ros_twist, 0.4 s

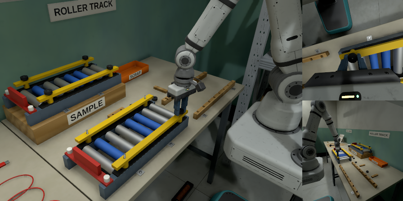R 362 189 105, -1 0 -100, 14 99 0, 27. Base. Camera -51 850 622, 55 -65 -52, -75 -66 2

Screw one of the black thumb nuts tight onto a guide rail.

twist: {linear: {x: 0.001, y: 0.000, z: -0.001}, angular: {x: 0.00, y: 0.00, z: -2.02}}
gripper: {position: 0.019}
cmd_vel: {linear: {x: 0.000, y: 0.000}, angular: {z: 0.000}}
